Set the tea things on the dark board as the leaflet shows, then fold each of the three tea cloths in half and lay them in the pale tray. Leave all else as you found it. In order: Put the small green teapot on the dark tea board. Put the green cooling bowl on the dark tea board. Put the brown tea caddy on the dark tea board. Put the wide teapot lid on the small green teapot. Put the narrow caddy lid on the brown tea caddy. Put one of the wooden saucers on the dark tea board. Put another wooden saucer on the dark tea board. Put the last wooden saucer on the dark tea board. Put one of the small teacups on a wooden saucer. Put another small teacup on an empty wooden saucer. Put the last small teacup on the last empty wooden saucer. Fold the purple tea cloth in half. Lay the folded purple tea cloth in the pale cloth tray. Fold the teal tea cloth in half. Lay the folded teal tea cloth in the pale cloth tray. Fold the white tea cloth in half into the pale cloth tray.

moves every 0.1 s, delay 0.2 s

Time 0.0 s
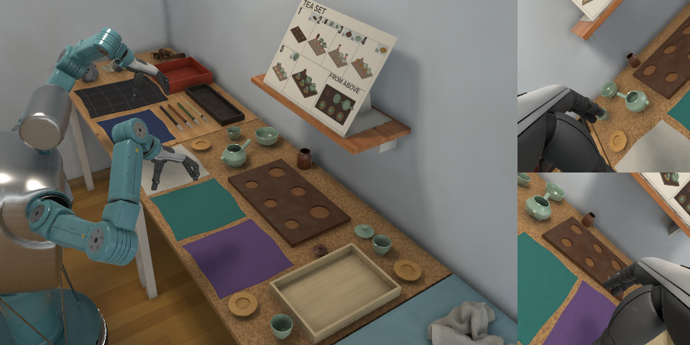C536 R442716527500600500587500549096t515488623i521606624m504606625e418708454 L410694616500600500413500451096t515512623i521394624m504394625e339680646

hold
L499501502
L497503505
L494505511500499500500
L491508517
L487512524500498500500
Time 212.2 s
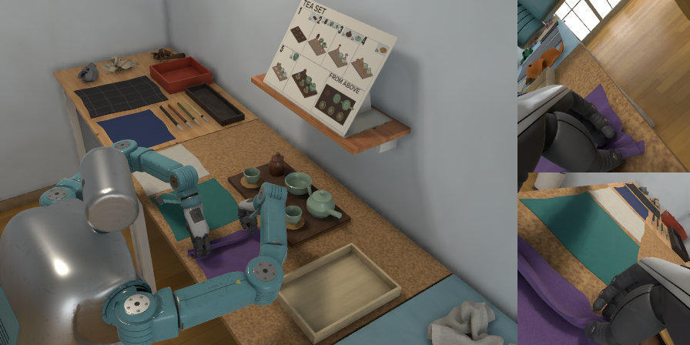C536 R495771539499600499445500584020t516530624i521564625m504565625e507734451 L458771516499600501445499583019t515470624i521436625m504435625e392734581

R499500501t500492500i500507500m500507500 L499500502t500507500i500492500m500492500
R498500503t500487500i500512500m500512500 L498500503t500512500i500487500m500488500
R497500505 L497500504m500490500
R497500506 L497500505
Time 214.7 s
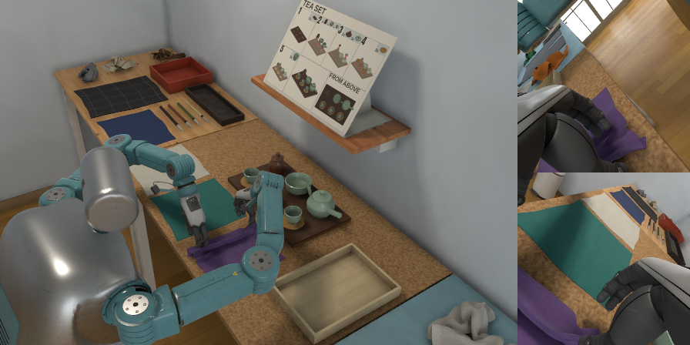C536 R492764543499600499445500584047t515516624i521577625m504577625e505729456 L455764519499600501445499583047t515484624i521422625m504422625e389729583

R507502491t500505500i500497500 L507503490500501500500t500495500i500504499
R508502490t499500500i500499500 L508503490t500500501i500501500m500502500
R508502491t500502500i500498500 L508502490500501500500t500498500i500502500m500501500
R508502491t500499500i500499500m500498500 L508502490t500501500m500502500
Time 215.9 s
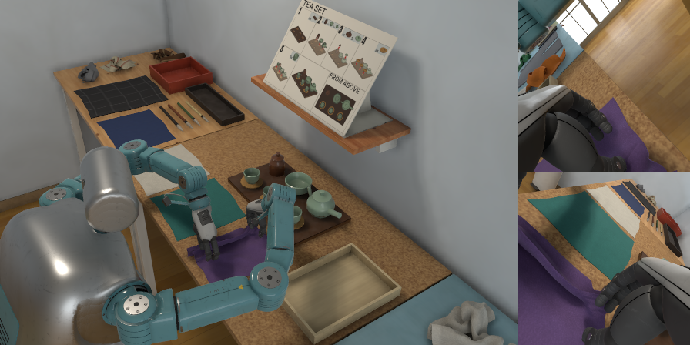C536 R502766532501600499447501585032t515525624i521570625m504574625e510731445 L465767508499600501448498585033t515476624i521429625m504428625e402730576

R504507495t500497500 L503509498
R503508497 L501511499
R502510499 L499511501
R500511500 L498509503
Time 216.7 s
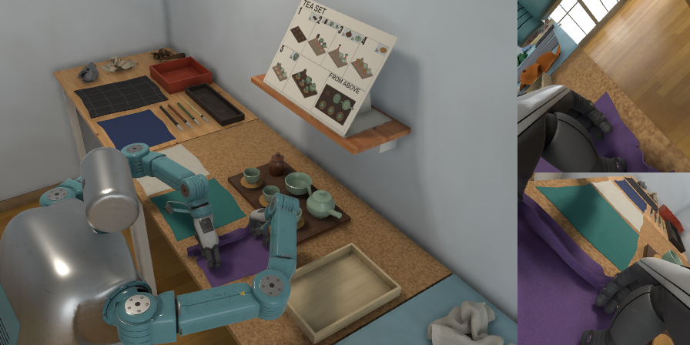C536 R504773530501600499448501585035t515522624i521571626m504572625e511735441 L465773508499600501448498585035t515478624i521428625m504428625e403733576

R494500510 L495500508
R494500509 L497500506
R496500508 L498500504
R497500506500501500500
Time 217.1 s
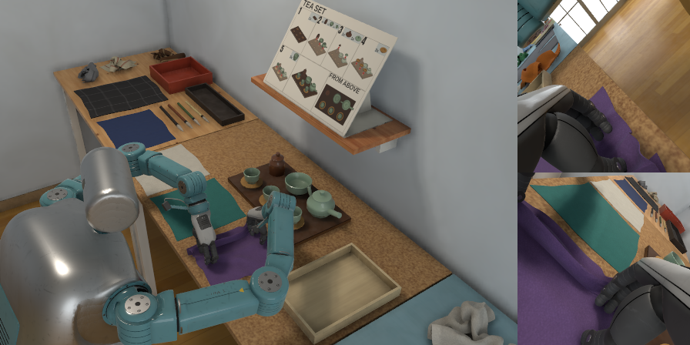C536 R502774533501600499447501585035t515522624i521571626m504572625e510735444 L463774511499600501448499585035t515478624i521428625m504428625e399734578

R497500504 L499500501
R498500502
hold
hold
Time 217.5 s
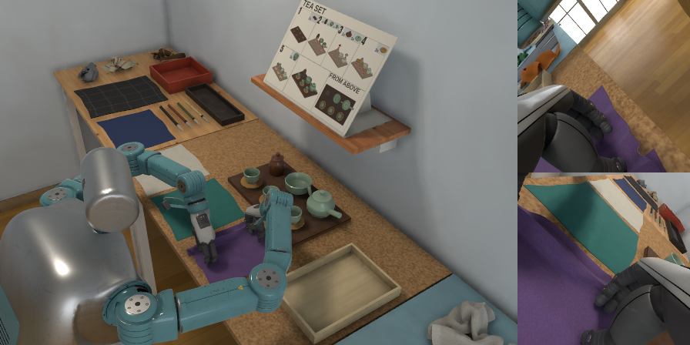C536 R501774536501600499448501586035t515522624i521571626m504572625e509735447 L462774512499600501448499586035t515478624i521428625m504428625e398734579

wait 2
R500501500 L500501500
R500503500 L500503500
R500505500 L500505500
R500506500 L500506500
R501506500 L500506501
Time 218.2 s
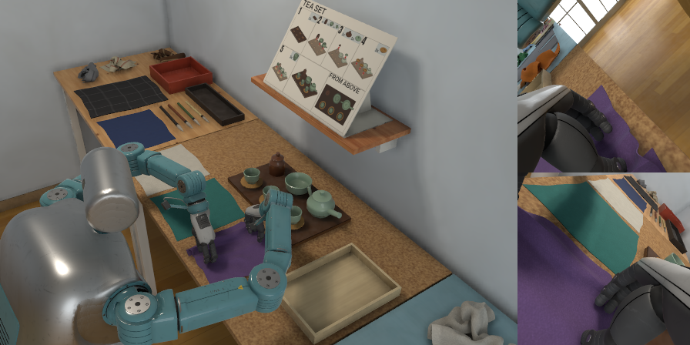C536 R501774536501600499448501586035t515522624i521571626m504572625e509735447 L462774512499600501448498586035t515478624i521428625m504428625e398734579

R501507500 L500506501
hold
Rm500500501
Li500498501m500499501
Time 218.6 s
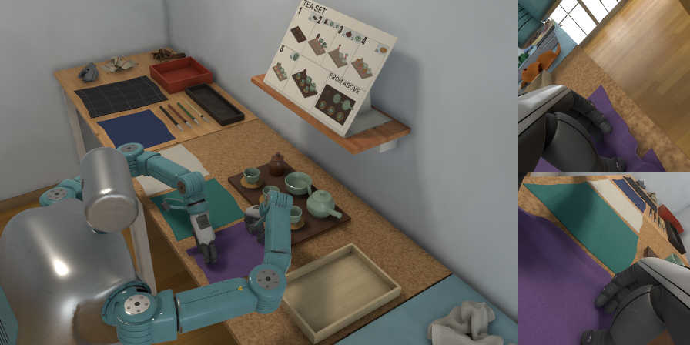C536 R500775536501600500448500586035t515522624i521571625m504571625e509736447 L462775512500600500448500585034t515478624i521430625m504429625e398735579

Ri501502500 L499505501
Rm501501501
R501506499t500501500 L500505501
Rt499501500 Li501497501
Ri500502500 Lm500498501
Rt499501500
hold
Ri500502501m500501501
Lm499498500
L499505501i500496501
Rt499501500 L499505501500500500500
hold
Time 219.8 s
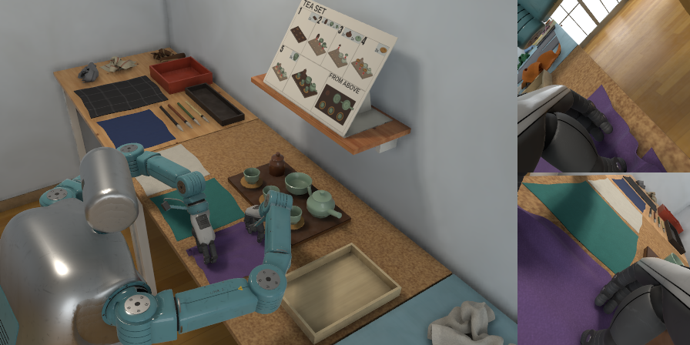C536 R500775536501600500448500586035t515522624i521571625m504571625e509736447 L462774512500600500448500585034t515478624i521429625m504429625e398735579

Rt500503500i500497500m500497500 Lt500497500i500502500m500503500
Rt500505500i500495500m500495500 Lt500495500i500505500m501505500
R501507499 Li500506500m501505500
R501507499t500505500i500494500m500495500 Lt500496500i500506500m500505500
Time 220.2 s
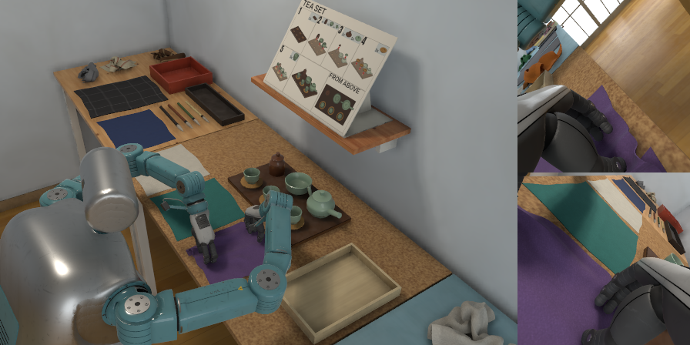C536 R500775536501600501448500586032t515524624i521571626m504571625e509736447 L462774512501600499448501585033t515477624i521429626m504429625e397735579

Rt500505500i500499500m500495500 Lt500496500i500501499m500505500
Rt500505500m500495500 Lt500496500m500505500
Rt500505500m500495500 Lt500496500m500505500
Rt500505500m500494500 L500506501t500496500i501500500m500505500
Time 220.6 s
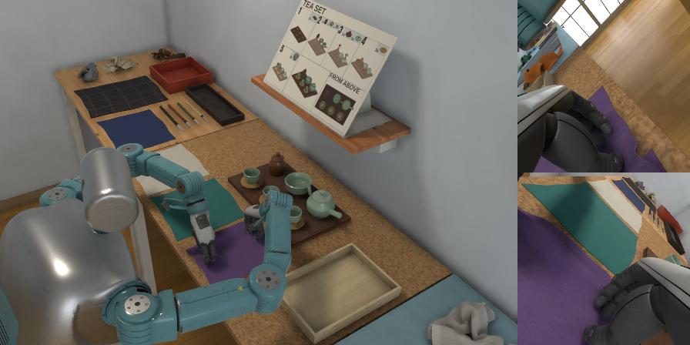C536 R500774536501600501448500586024t515529625i521570626m504565626e509736447 L462774512501600499448501585024t515472624i521430626m504435625e397735579

R501506499t500506500m500494500 Lt500495500i500499500m500501500
Rt500503499i500497499m500498499 Lt500494499
R502507499498500500500t501513496i500490498m500494498 L499505502t500497499i499500500m500502499
R502507498t502521492i499484496m500491496 L500505501t501488496i500507499m500506498
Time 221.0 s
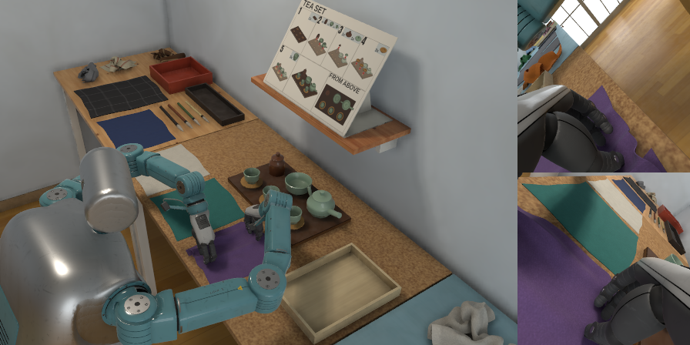C536 R500774536501600500448500585019t515532625i521569626m504562626e509736447 L462774512501600500448501585023t515471625i521430625m504436626e397735579

Rt503526490i499483495m500489496 L500505501t502479493i500514497m500510497
Lt502476490i499517495m501511496
Rt502511495m500494498 L499505502t501484493
R501505499i500492497m500494498 Lt501490496i499511497m500505498
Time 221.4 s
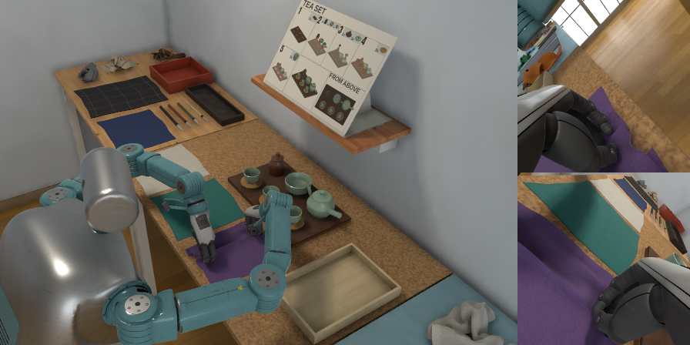C536 R500775536501600500448501585000t515549620i521556623m504555623e509736447 L463775512500600499448501585003t517456620i521434624m504442624e397735579

Rt503511495 L500504501
R501506499t503512494i500491497m501494498 L500505501t501490496m500505498
Ri499491497 Lt501489495i500511496m500506498
Rt503513494 Li500512496
R500507499i499490497 L500506501t501488495m501507498
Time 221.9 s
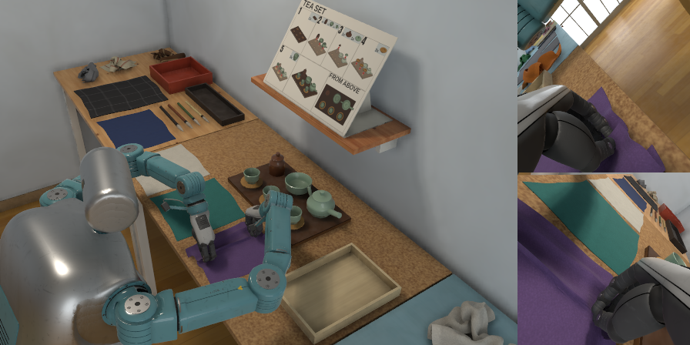C536 R501775536501600500448501586000t515548620i521556623m504553623e509736447 L462775512500600500448501585000t516453620i520438624m504443623e397736579

R501507499m500495498 Lm501506498
Ri500490496 Lt501488495
Rt503514493m500495498 Lm500507497
hold
Rm500495498 Li499513496
Rt502515493 Lt501488494
R501505498 L500505501
R501503498 L500503501t501487494
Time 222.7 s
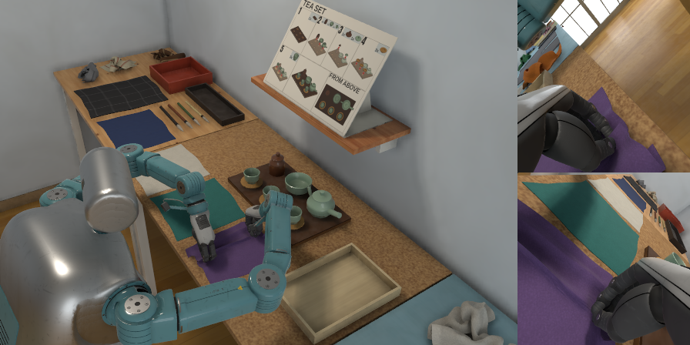C536 R500775536501600500448501586000t515548621i521555623m504552624e508736447 L462775512500600499448501585000t516453620i520438624m504445624e397736579

R501501499 L500500501
R501497499i499490496m500494497 L500497501
R501493499 L500493500m501507497
R500488500 L500488499
R500486500 L499486499t502486494i500512496
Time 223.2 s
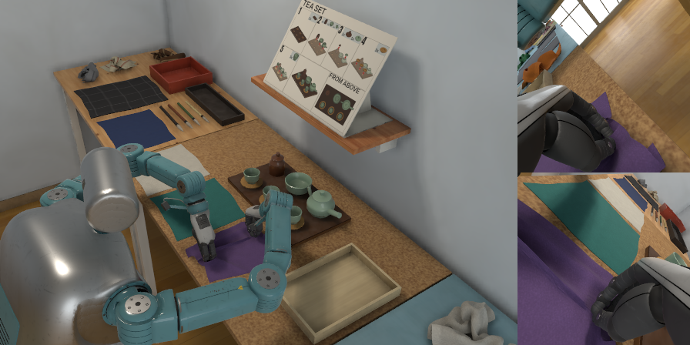C536 R501775536501600499448502585000t515548621i522556623m504552624e509736447 L462774512500600500448500585000t516453620i520440624m504445624e397735579

R500485500i499490496 L500485500
R500484500t503515493 L500484500
R500483500500499500500 L500483500i500513495m500508496
R500483500 L500482500t501485493m500508497
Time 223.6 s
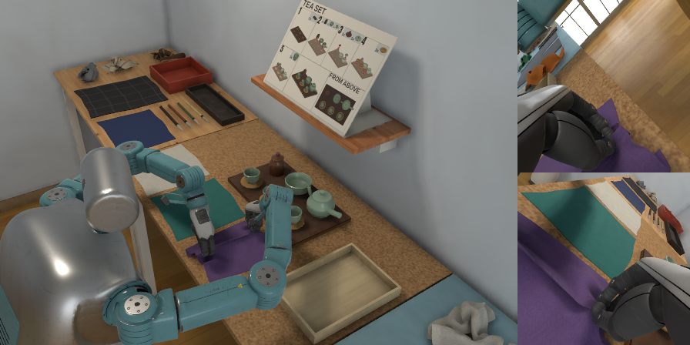C536 R501769536501600499448502585000t515548621i521555623m504552624e509733448 L462769512500600500448500585000t517453621i520440624m504445624e398732579

R500483501i499489496 L500483500
R500483501 L500483500500499500500
R500483500500499500500m501494497 L500483500e500487499
R500483499t503516492 L500483500i499514495m501508496
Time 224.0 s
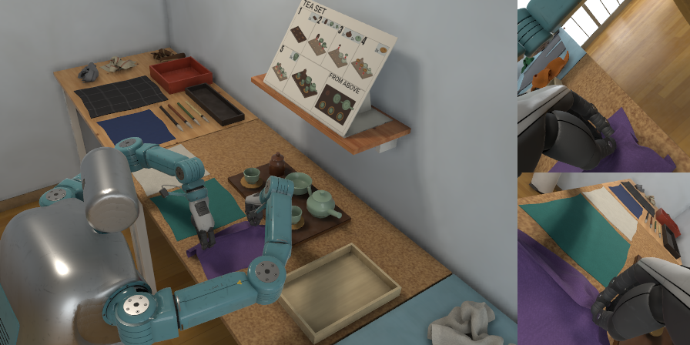C536 R501762536501600499447502585000t515549621i522555624m504552624e508730449 L462761512500600500448500585000t517453621i521440624m504446625e399729578

R501482500i498489495 L500483500
R501483500m500493497 L500483500500499501500
R500483501500499501500e497488503 L500483500
R500483500 L500483500
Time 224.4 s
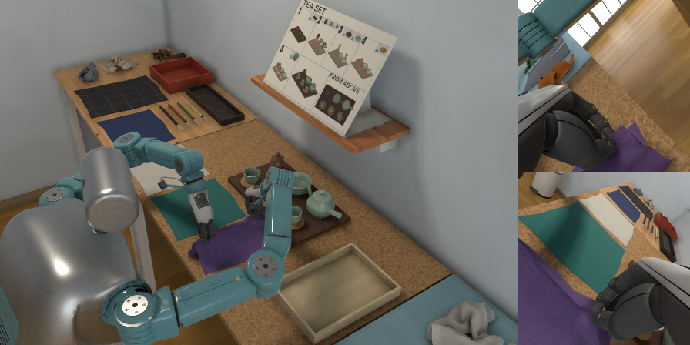C536 R501754535501600499447502584000t515549621i522555624m504552624e507726450 L462754512500600500447500585000t517453621i521440625m504446625e399724578

R500483500 L500483500500499500500
R500483500 L500483500
R500483500 L500483500
R500484500500499500500 L500484500
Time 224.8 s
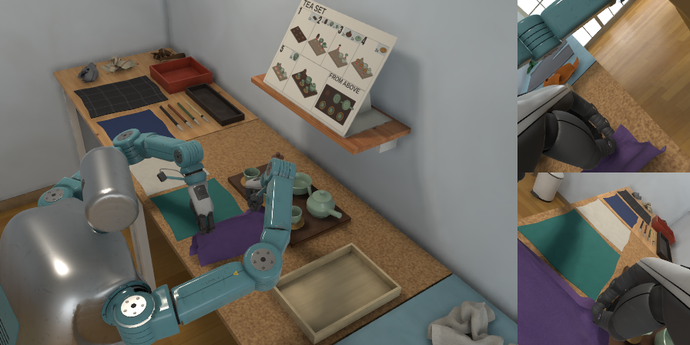C536 R500747536500600499446501584000t514548621i520555624m503551624e506721451 L462747512499600500446499584000t517453621i521440625m504446625e400720577

R500486501 L500486500
R501488500 L500488500500499500500
R501490500 L500490500
R500493500 L500492499
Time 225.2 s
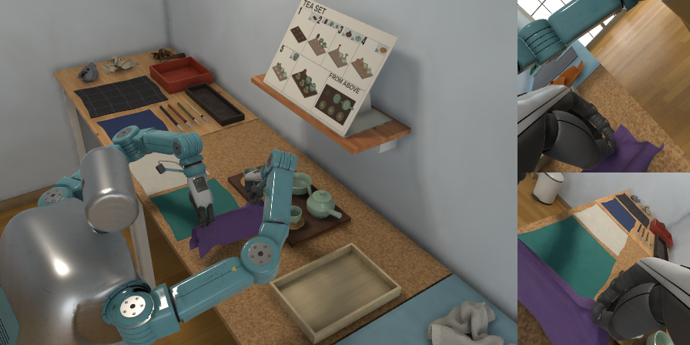C536 R500741535500600499445501583000t514548621i520555624m503551624e505718453 L462740512499600500446499584000t517453621i521440625m504446625e401717576

R500495501 L500495500
R500496500 L500497500
L500498500
hold
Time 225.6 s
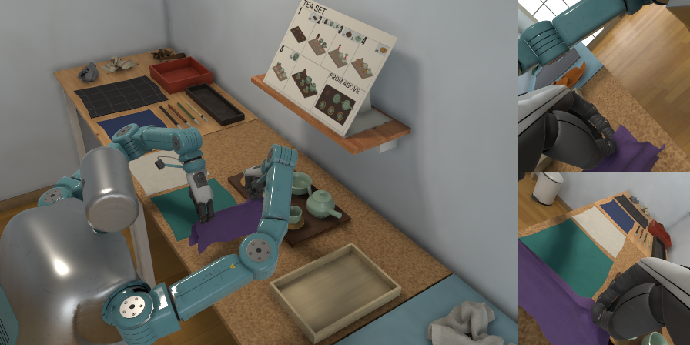C536 R500737535500600499445501583000t514548621i520555624m503551624e504716454 L463737512499600500445499584000t517453621i521440625m504446625e401715575

hold
hold
hold
hold
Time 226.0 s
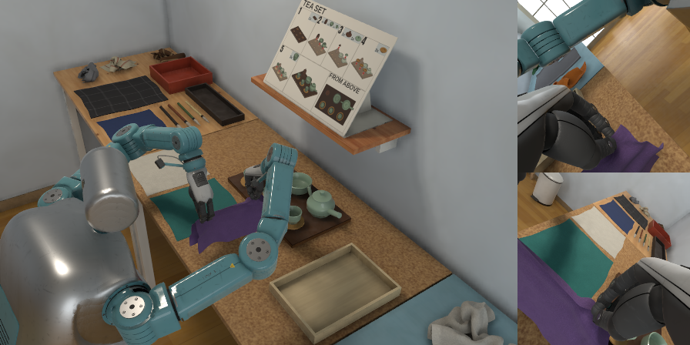C536 R500736535500600499445501583000t514548621i520555624m503551624e504716454 L463736512499600500445499584000t517453621i521440625m504446625e401715575

hold
hold
hold
hold
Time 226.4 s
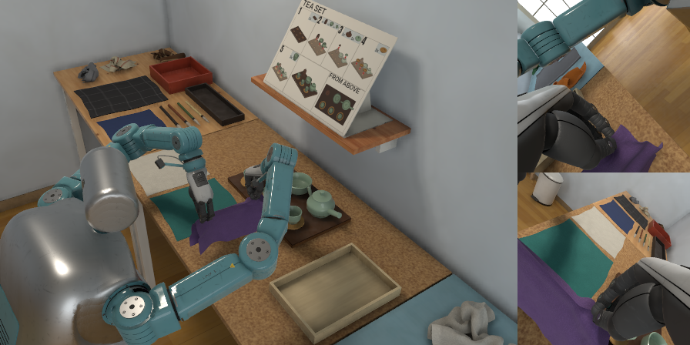C536 R500736535500600499445501583000t514548621i520555624m503551624e504716454 L463736512499600500445499584000t517453621i521440625m504446625e401715575

hold
R500499501 L500499500
R500498501 L500497500
R500495500 L499494500
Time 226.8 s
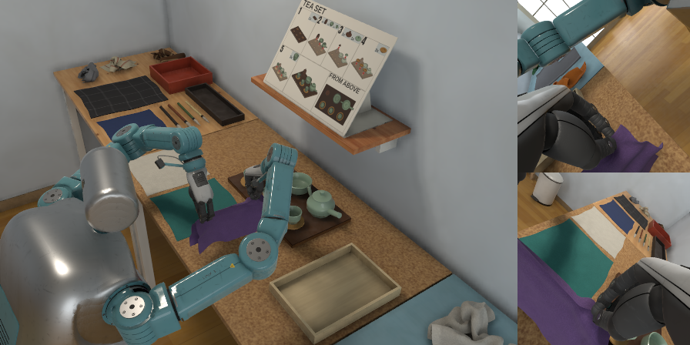C536 R500736535500600499445501583000t514548621i520555624m503551624e504716454 L463736512499600500445499584000t517453621i521440625m504446625e401715575

R501494500 L499492500
R501493500 L500492500
R500493500 L500492499
R500493500 L500493499e499494499
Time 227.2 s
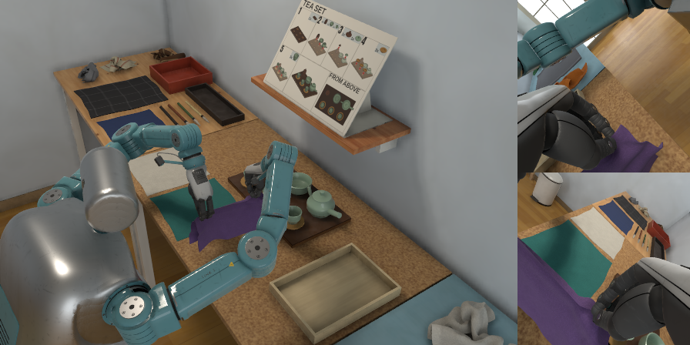C536 R500734536500600499445501583000t514548621i520555624m503551624e503715454 L462733513499600500445499584000t517453621i521440625m504446625e401714575

R500493500 Le499494499
R500495500 L500499501
R500497500 L500499500
hold
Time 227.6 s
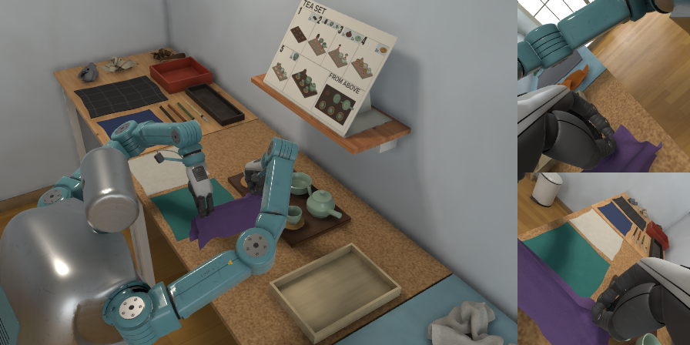C536 R500731535500600499445501584000t514548621i520555624m503551624e502713455 L463731512499600500445499584000t517453621i521440625m504446625e401712574

hold
hold
hold
B501498500
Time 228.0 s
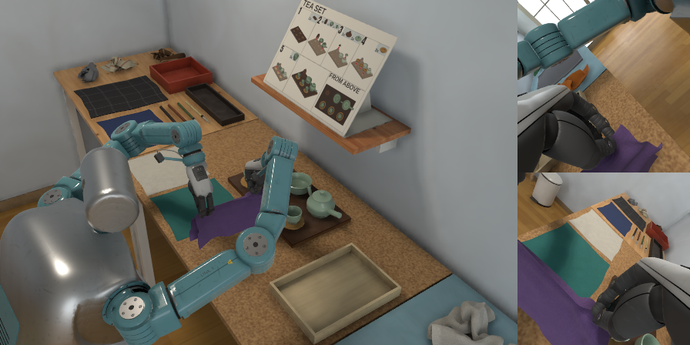C536 R500731535500600499445501583000t514548621i520555624m503551624e502712455 L463731512499600500445499584000t517453621i521440625m504446625e401711574

B504491500
R501500500 B509481500
B515470500
B520461499
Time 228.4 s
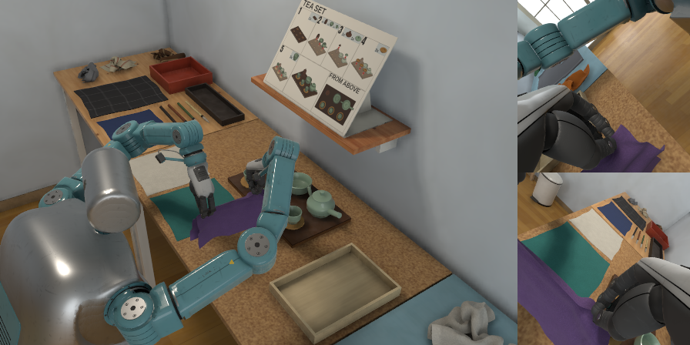C536 R502731534500600499445501583000t514548621i520555624m503551624e504712455 L465731511499600500445499584000t517453621i521440625m504446625e402711573

B524454499
B526448500
L500500500 B528444500
B529442500
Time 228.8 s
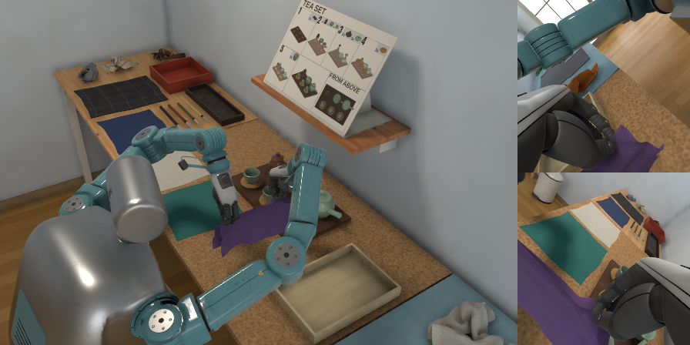C536 R521731526500600499445501584000t514548621i520555624m503551624e520712447 L483731503499600500445499584000t517453621i521440625m504446625e419711566

B530442500
B529444500
B526448499
B523453499
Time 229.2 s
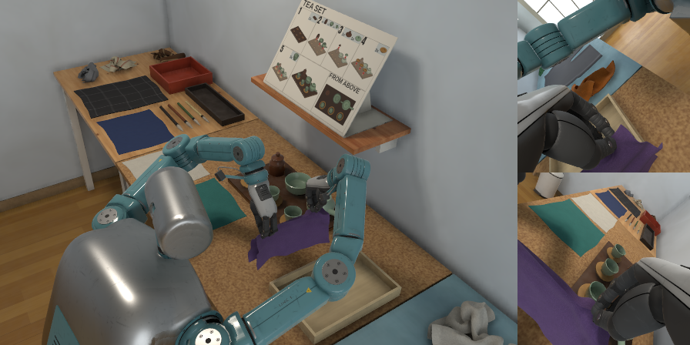C536 R547731515500600499445501584000t514548621i520555624m503551624e545712436 L509731492499600500445499584000t517453621i521440625m504446625e445711555

B519461500
B515470500
B510480500
B505491500
